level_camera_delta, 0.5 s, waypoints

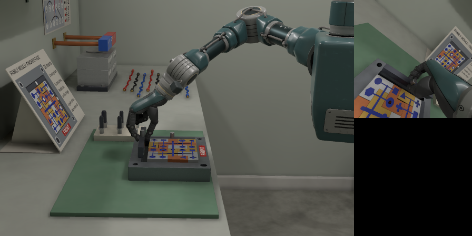R -92 439 1279, -5 100 -1, -100 -5 -2, 10, tips 15 34 124, 24 59 125, 7 59 125, -10 43 56, -22 42 51. Base. Camera 1382, 1 29 96, 100 -2 0

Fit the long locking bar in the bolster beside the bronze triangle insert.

R509505501499500500490t504530486i498487495m498484491r500499500l500500500 B500499500
